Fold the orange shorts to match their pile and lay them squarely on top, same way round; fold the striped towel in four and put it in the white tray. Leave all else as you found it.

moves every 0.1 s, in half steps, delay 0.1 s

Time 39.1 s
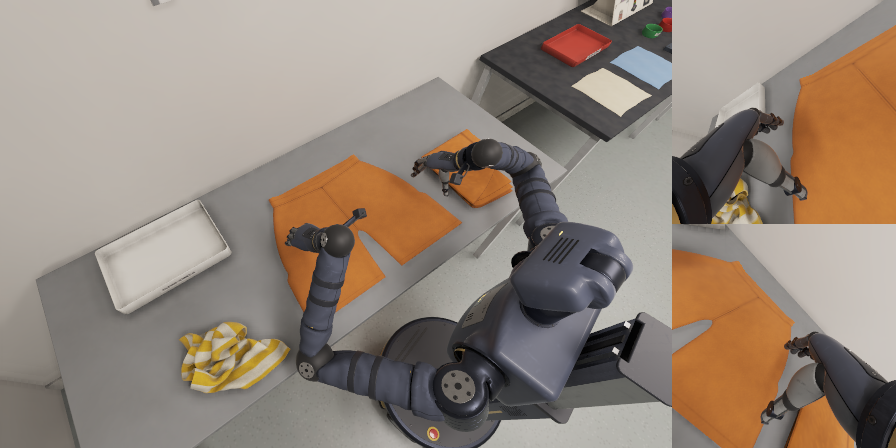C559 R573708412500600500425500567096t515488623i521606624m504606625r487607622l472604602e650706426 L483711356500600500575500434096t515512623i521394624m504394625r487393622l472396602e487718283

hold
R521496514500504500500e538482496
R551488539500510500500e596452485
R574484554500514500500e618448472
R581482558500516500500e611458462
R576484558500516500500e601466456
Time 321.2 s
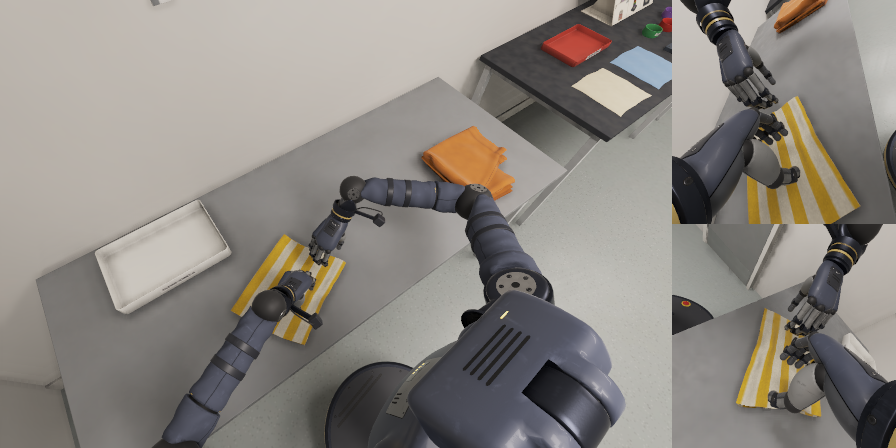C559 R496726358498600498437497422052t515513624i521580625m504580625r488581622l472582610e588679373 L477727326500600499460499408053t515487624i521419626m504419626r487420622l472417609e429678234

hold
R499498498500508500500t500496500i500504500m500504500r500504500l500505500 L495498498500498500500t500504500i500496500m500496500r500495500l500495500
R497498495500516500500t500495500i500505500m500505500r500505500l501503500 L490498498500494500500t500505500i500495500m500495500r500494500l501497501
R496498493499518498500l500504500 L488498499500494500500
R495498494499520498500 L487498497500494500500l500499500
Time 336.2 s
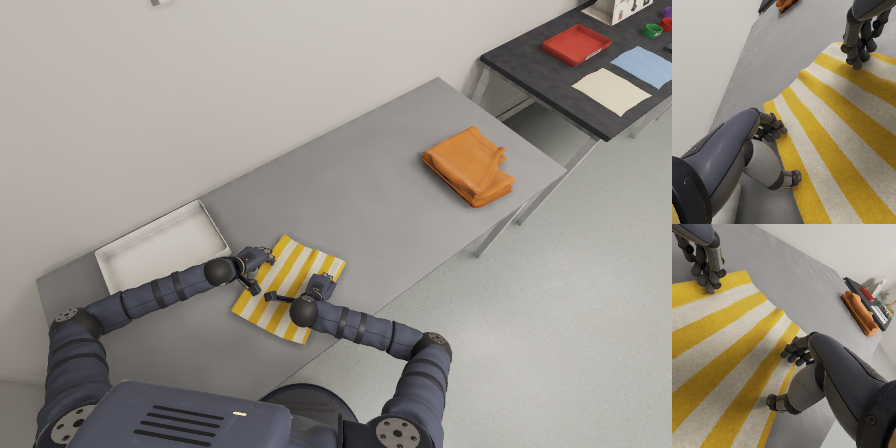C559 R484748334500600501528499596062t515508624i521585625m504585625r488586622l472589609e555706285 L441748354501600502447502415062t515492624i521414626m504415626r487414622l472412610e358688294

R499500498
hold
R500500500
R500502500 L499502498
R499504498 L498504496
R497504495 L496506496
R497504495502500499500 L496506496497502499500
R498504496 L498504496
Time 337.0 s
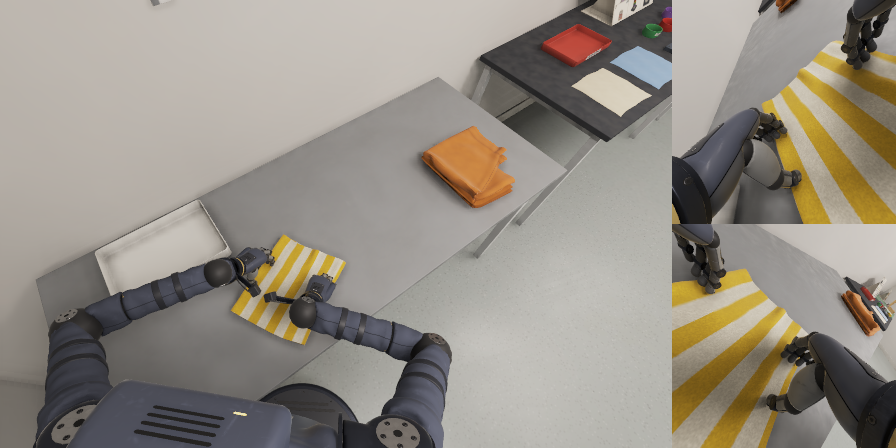C559 R484749334500600502528498596062t515508624i521585625m504585625r488586622l472589609e554707285 L441749353501600501446502416062t515492624i521414626m504415626r487414622l472412610e357688293

L499502498500500500500
hold
L500500500
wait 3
L501500502
Lm500500499
hold
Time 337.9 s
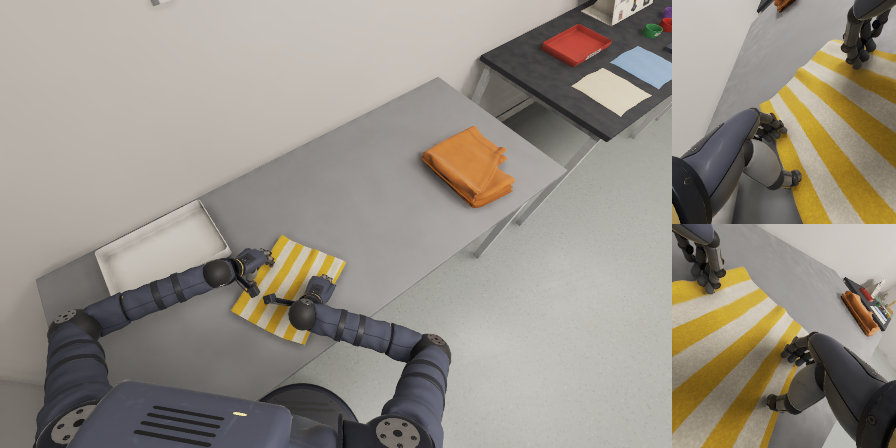C559 R484749334501600502528498596062t515508624i521585625m504585625r488586622l472589609e554707284 L441749353501600501446502416062t515492624i521414626m504415625r487414622l472412610e357688293

hold
R500502500 L500504500m500499500
R500504500 L502506499
R500508500 L502508499m500499501
R500508500 L500510500
L500510500
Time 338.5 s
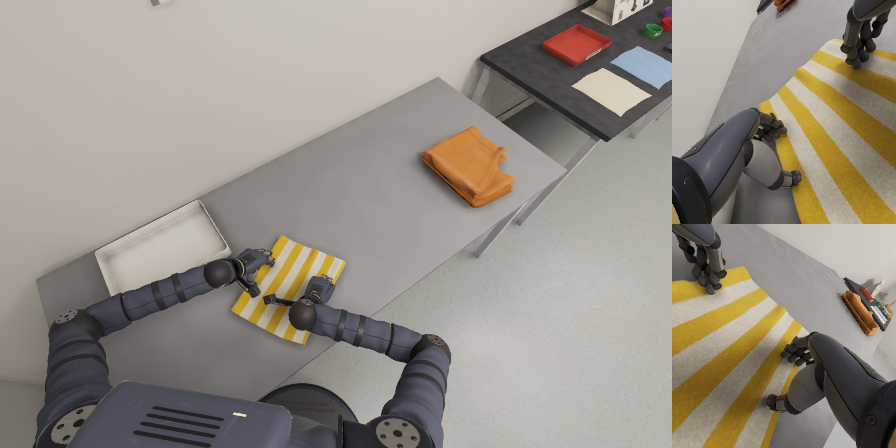C559 R484750334501600502528498596062t515508624i521585625m504585625r488586622l472589609e554707284 L441750353501600501446502416062t515492624i521414626m504415625r487414622l472412610e358689293

R500506500 L500510500
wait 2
R500506500
hold
R500508500 Lm500498501
Rm501500500 Lt501499501
hold
Rt501500501 Lt502499500m500497500
Li501500499
Lt501500500m500499500r500503500l500502500
Ri500501500 L498510501t501495500i500504500m500503500r500507500l500507500
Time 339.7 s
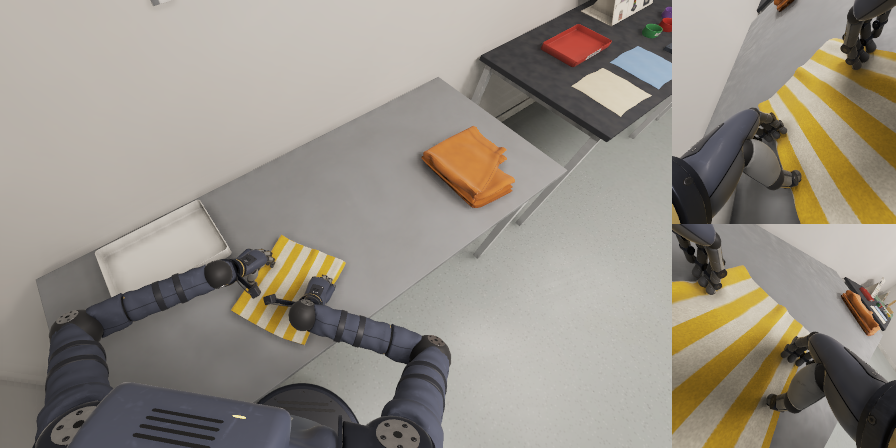C559 R484750333500600502528498596062t515508625i521585625m504585625r488586622l472589609e554708284 L441750353501600501446502416063t515492624i521414625m504415625r487414622l472413610e358689293

Rt500503500i500495500m500495500r500495500l500495500 Lt501489500i500507501m500505500r500507500
Lt501481498i499510500m500506499l500504499
Ri500495500m500495500r500495500l500496500 Lt501479497i500511499m500507499r500504500l500503500
Ri500495500m500495500r500495500l500496500 Lt501482497i500511498m500508499r500506500l500505500
Ri500495500m500495500r500495500l500495500 Lt501487498i500510499m500509500r500507500l500507500
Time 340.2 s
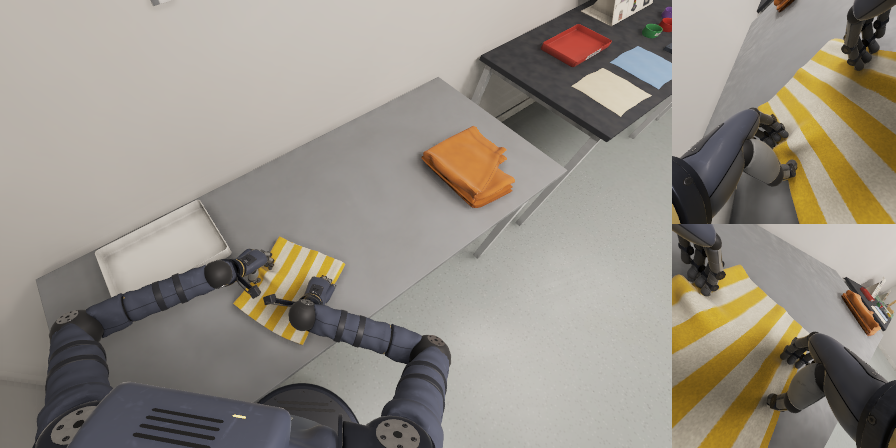C559 R484750333500600502528498596056t514509625i521580625m504580625r488580622l473582609e554708284 L441751353501600502446502416031t516471622i521427624m504424624r487424622l472422609e358689293

Rt501498500i500495500m500495500r500495500 Lt501491498i500509499m500508500r500507499l500507500
Ri500495500m500495500r500495500l500496500 L497508499t501493498i500508499m500507500r500507499l500507500
Ri500495500m500495500r500495500l500495500 L497510499t500493499i500508499m500507500r500507500l500506500
Ri500495500m500495500r500495500 Lt500494499i500507499l500505500
Ri500495500m500495500r500495500l500495500 Lt500494499i500507499m500506500r500504500l500504500
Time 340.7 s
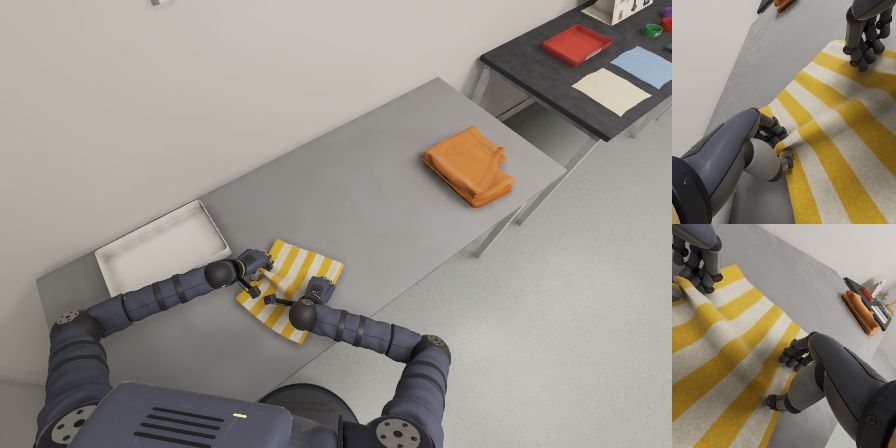C559 R484750334500600502528498596050t515508625i521573625m504573625r488572622l473575609e554707284 L441751353502600502446503416014t516463621i521435624m504433624r487435622l472432609e358689293

Ri500495500m500495500r500495500l500495500 Lt500493498i500507499m500506499r500503500l500504500
R500508500i500495500m500495500r500495500l500495500 L497512499t500492498i499508499m500506499r500503500l500503500
Ri499495500m500495500r500495500l500495500 Lt500492498m500506499r500503500l500503500
Ri499494500m500495500r500494500l500495500 Lt500491497i500508498r500503500l500503500
Ri500494500m500495500r500494500l500495500 Lt501490497i500509498m500505499r500503500
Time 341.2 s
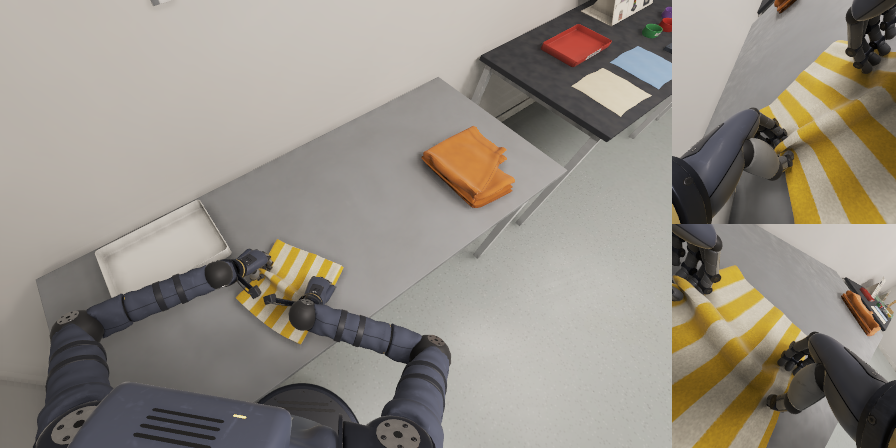C559 R484750334500600502528498596043t514508625i521566626m504566625r488563622l473567609e554707284 L441751353502600502446503416011t516463621i521437625m504437625r487439622l472438609e358689293

Ri500494500m500495500r500494500l500495500 Lm500506499l500502500
Ri500494500m500495500r500494500l500495500 Lr500502500
Ri500493500m500495500r500494500l500495500 L495512498t501489496i500509497r500502500l500502500
Ri500493499m500495500r500494500l500495500 Lm500506498
Ri500492499m500495500r500494500l500495500
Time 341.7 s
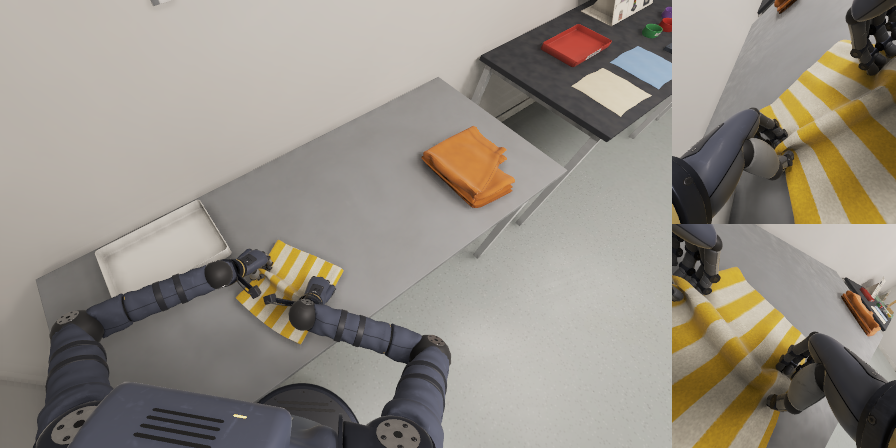C559 R484750334500600502528498596035t515507625i521557626m504558625r488554622l473559609e554707284 L441751353502600502446503416009t516462622i521439625m504438625r487442622l472440609e358689293

Ri500493499m500495500r500494499l500495500
Ri500494499m500496500r500495499l500495500 L495510498r500502499
Ri500494499m500496500l500495500 Lt501488496
Rm500496500l500495500 L496512500l500501500
Ri499496499m500496500 Lr500501500
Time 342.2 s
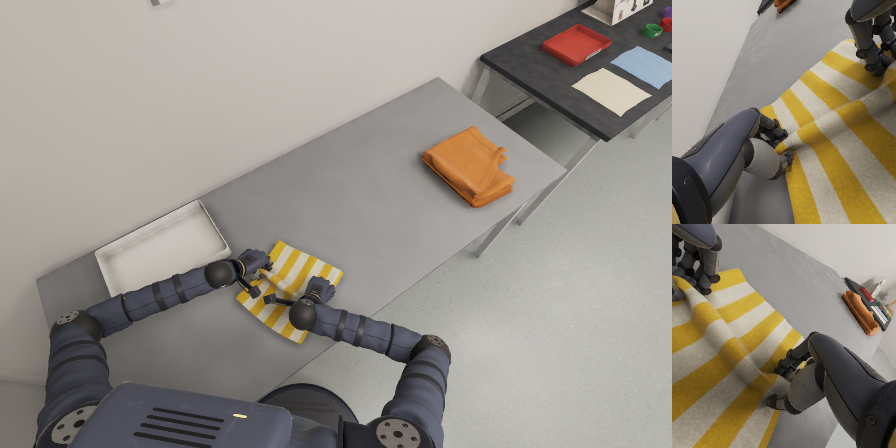C559 R484750334500600502528498596028t515507625i522550625m504552625r488547621l473551610e554707284 L441751353502600502446503416008t516462622i521439624m504439625r487442622l472441609e358689293

Rm500495500 Li499509497m500506498
Rt500515499m500499499
Rt501524498i499495498m500498499
Rt502531495i499491496m500496497 L495510498
Rt502526494i499489495m500494497
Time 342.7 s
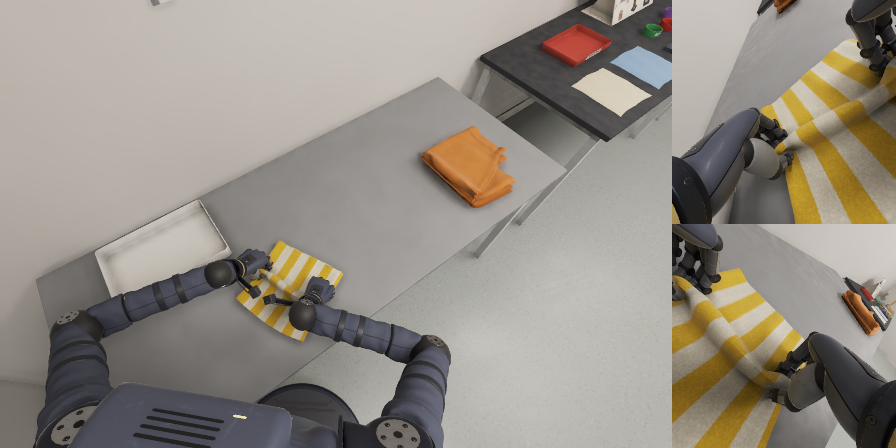C559 R484750334500600502528498596008t515524624i520546624m504548624r488547621l473549609e554708284 L441751353502600502446502416008t516462622i521439624m504439625r487442622l472442609e358689293

Rt501520495m500494498 L496512500
Rt501520495
Rt501520495m501495499
R501508502t501521495
hold
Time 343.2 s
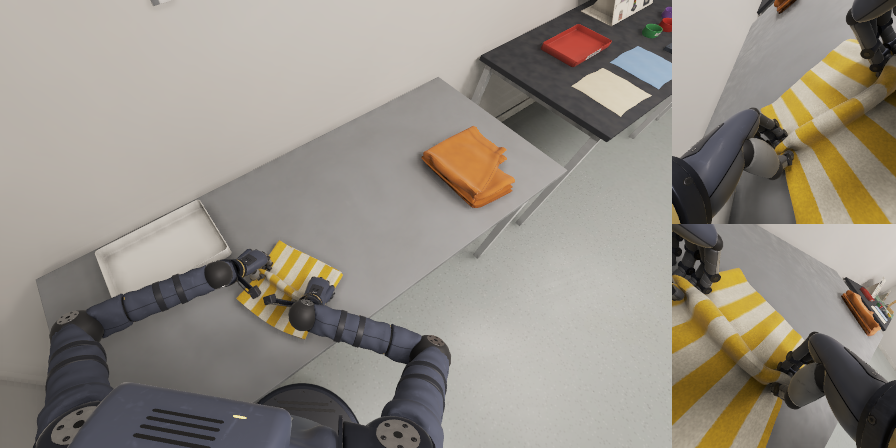C559 R484750333500600502528498596005t516526624i522546624m505546625r488547621l473549609e554708284 L441751353502600502446502416008t516462622i521439624m504439625r487443622l472442609e358689293

Rm500495498
R501506502t501522494 L496508500
R501500502 L496504500
R501494502 L496498500
R503490501 L496490500r500502500
R503484501 L496484500
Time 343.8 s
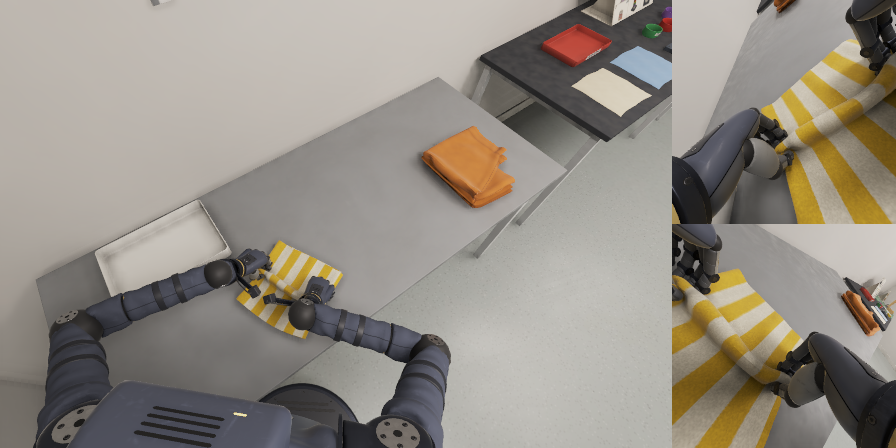C559 R484749334501600502528498596005t516527624i522547625m504546625r488547621l473549609e554707284 L441749353501600501446502416008t516462622i521440624m504439625r487443622l472442609e357688293

R500480500 L498480501i500508498
R500478500 L500478500
R502478499 L498478501
R502480499 L498478501t501487496i500508497m501506498l500501500
R500482500497500499500 L498480501498498501500
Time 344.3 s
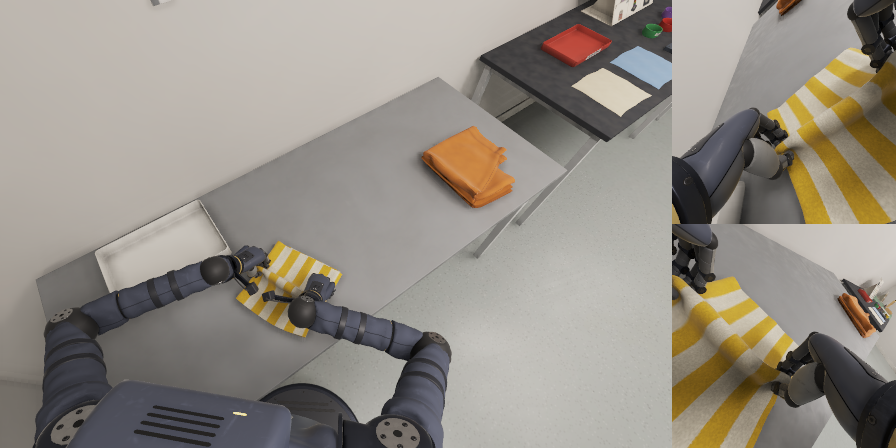C559 R484743334501600502528498596005t516527624i522547625m504547625r488547621l473549609e554706286 L440743353501600501446501416007t516462622i521441625m504439625r487443622l472442609e356686293

R500484500 L500482500i499509497r501502499
R500484500 L500486500t501486495m500507498l501501500
R500490500 L500490500
R500496500
Li500510497m500507497r500502500l500501500
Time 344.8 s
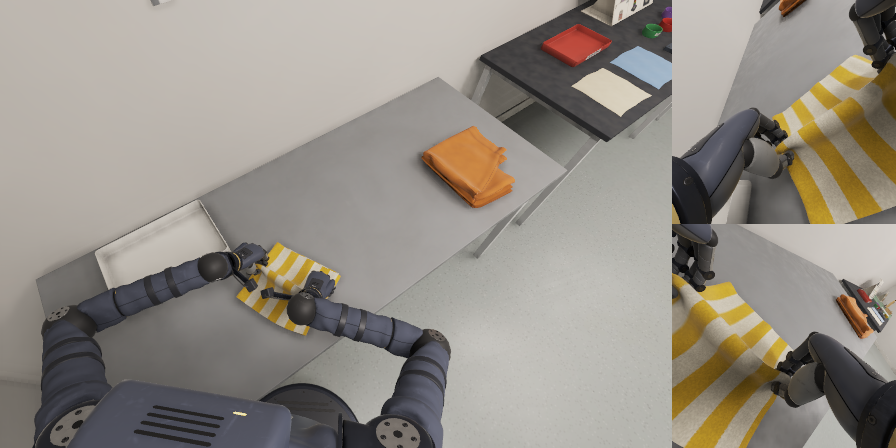C559 R484740334501600501528499596005t516527624i522547625m504547625r488547621l473549609e554705287 L440740353501600500447501415007t516462623i521441625m504440626r488444622l473444609e356685294

hold
Lt501485495
R500496500 L497498499r500502499
R500490500 L497490499
R497484499501498502500 L500482500502500499500m500508497r500502499l500501500
R499480498e502490508 L502478499
R500476500502500499500e501488511 L502476499t501484494i499510496
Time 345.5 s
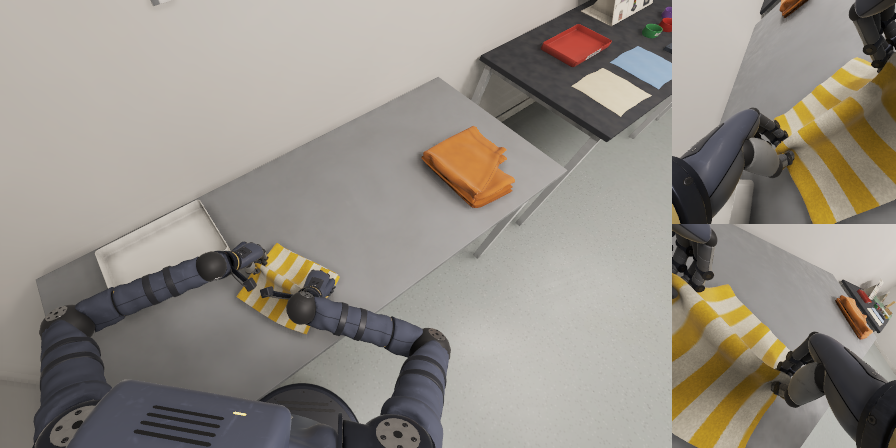C559 R484738334500600501527499596004t516527624i522547625m504547625r488547621l473549609e554704288 L440738353501600501447501415007t516462623i521441625m504440626r487445622l473445609e355684294

R500474500 L500474500503500501500r500502500
R499474498 L500474500
R499474498 L500474500
R500474500501500502500 L500474500
R500476500 L500476500501502497500
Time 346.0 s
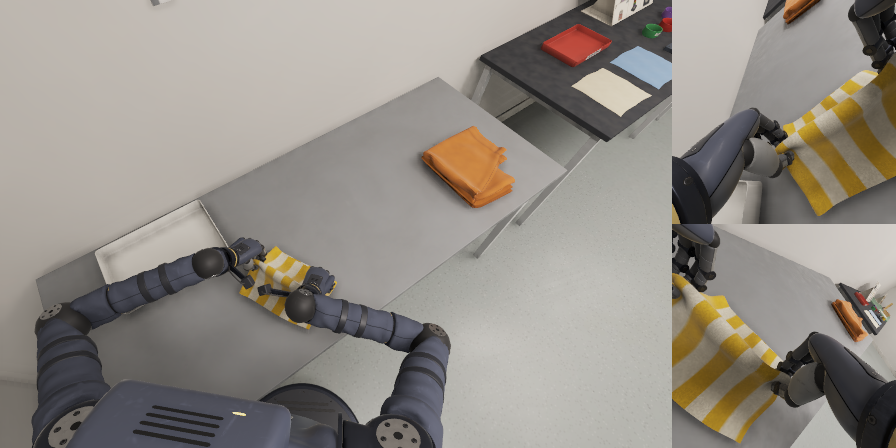C559 R484731334501600502528498596004t516527624i522547625m504547625r488547621l473549609e553702290 L440731353501600502447502415006t516462623i520442625m503441626r487446622l473445609e355681295

R500478500502500499500 L502478499
R500482500 L500480500
R500488500 L500486500
hold
hold
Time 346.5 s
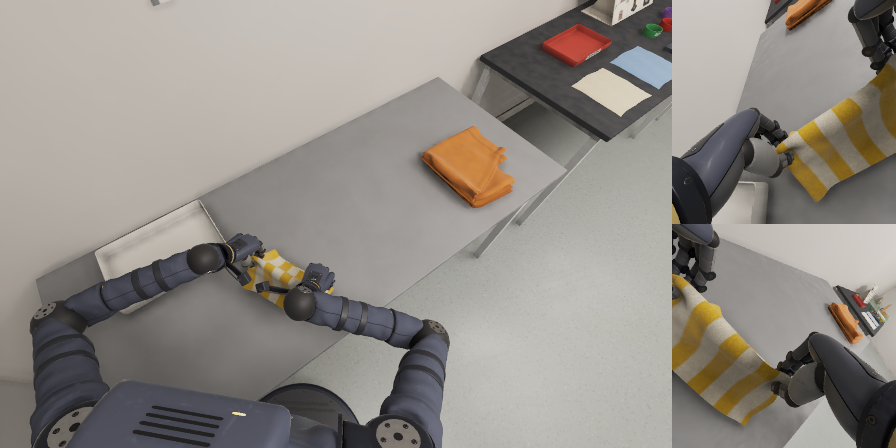C559 R484726334501600503528497596004t516527624i522547625m504547625r488547621l473549609e553701291 L440726353502600503446503416006t516462623i520441625m503441626r487446622l473445609e354679295

hold
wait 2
R500492500500498500500 L501492497502498499500
R501484502500496500500 L500484496502494499500
R504478503502494499500 L497480495503492501500
R504476504502494499500 L499478494502492499500
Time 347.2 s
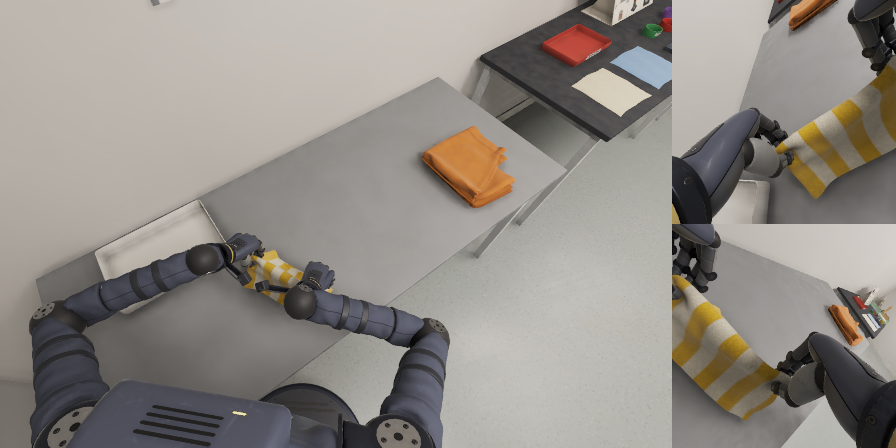C559 R484723334501600504525496597004t516527624i522547625m504547625r488547621l473549609e553700292 L440723353502600504449504414006t516462623i520442625m503441626r487446622l473445609e354679295

R504476507502492499500 L499476494502492499500e497488504
R503478505503492501500 L499476494502492499500
R501478506503490501500e513482509 L498478492502490499500i500510497
R502478508502488499500 L497478490502488499500
R503478510502488499500 L495478491502486499500
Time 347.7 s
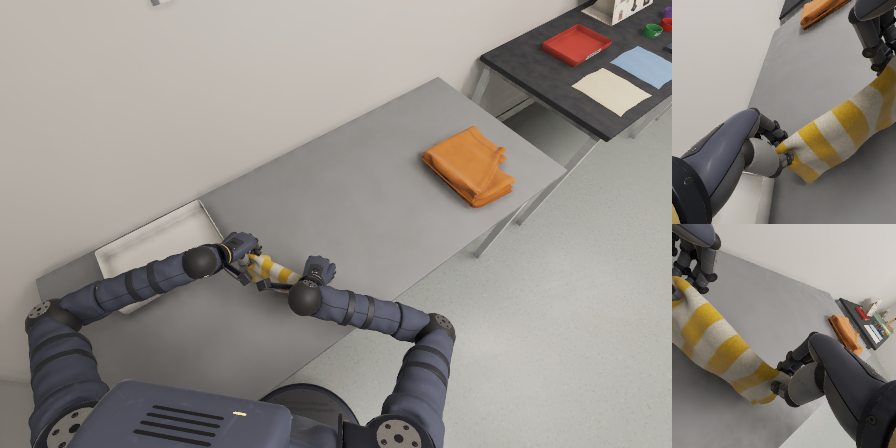C559 R485717336501600506515494599004t517527624i522547625m504547625r488547621l473549609e556696294 L440716350503600506459507409006t515463623i521442625m503441626r487446622l473445609e353677295

R503478510503486501500 L495480491503486501500i500511496m501508497l500501500
R503478510503486501500 L497480490503488501500r500502499
R501480511503486501500 L497480490502488499500
R499482512502488499500 L497482490502486499500t502483494
R498484510502488499500 L495486491502486499500
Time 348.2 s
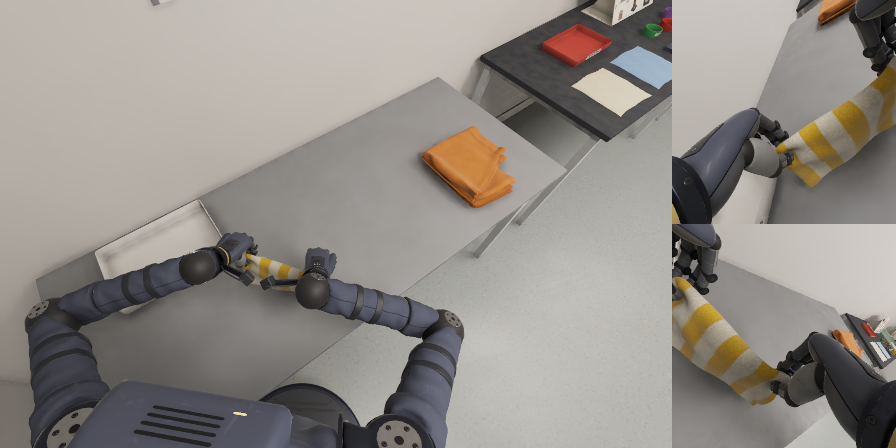C559 R485712339500600508504492600004t517528624i522547625m504546625r488547621l473549609e559692295 L439712348502600508469509405006t515463623i522442625m504441626r487447622l472446609e353677296

R499486512503488501500 L495488491502488499500
R501488511503488501500 L495488491500490500500r501502500
R500492509503490501500 L497490490501490502500
R498494510500490500500 L496492493503490501500
R498494510500492500500 L496496493502492499500
